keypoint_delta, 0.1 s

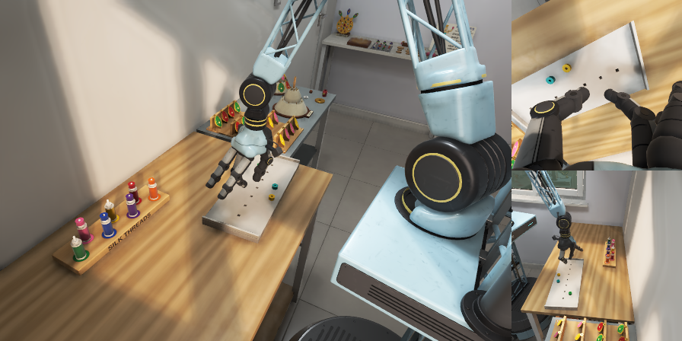R 22 592 788, -2 100 -1, -77 -2 -64, 26, tips 0 -25 176, 30 125 157, 0 24 178, -30 123 159. Camera 713, 4 58 81, 100 -6 0

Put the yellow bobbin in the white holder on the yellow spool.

R543528518505500502498500497t500499500i500500500m500500500r500502498
